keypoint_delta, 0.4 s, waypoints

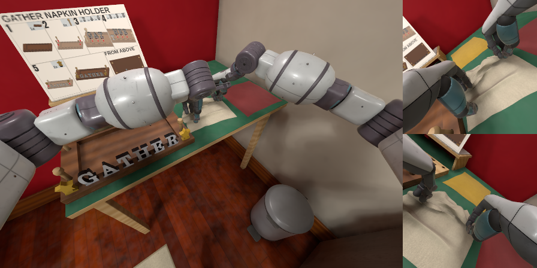R 85 425 621, 0 100 -1, -62 0 79, 0, tips 23 59 149, 29 72 153, 6 54 151. L -38 422 495, -1 100 1, 41 2 -91, 48, tips 21 -24 153, 30 -92 155, 6 -92 154. Base. Camera 458, 0 75 67, 100 0 0

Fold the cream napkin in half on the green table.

R500500500t502514494i500487495m501497498 L498488503501501496499500505t500503500i500498500m500498500 B500500500
